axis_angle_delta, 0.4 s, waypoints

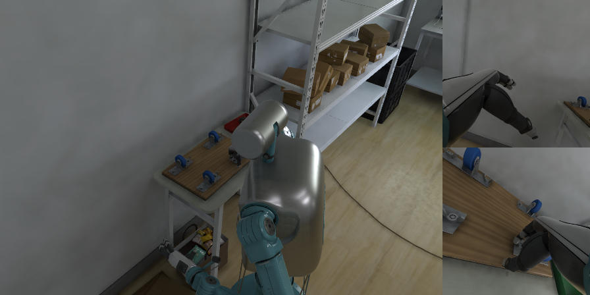R 291 -475 45, 0 0 -100, 71 -71 0, 27, tips 15 17 125, 15 73 125, 6 44 74. L 362 183 162, 33 -82 -47, -91 -13 -40, 96, tips 15 12 123, 21 -106 124, 4 -106 125. Base. Camera 12 957 1316, 19 -76 -63, -97 -24 0

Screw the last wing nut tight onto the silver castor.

right position: -0.1 -2.8 -0.5; rotation: 0.00 0.00 1.00 31.3; gripper: 2.1; thumb: 0.0 0.5 -0.1; index: 0.0 -0.2 0.0; middle: 0.0 0.0 0.0
left position: 0.0 0.0 0.0
base: 0.0 0.0 0.0
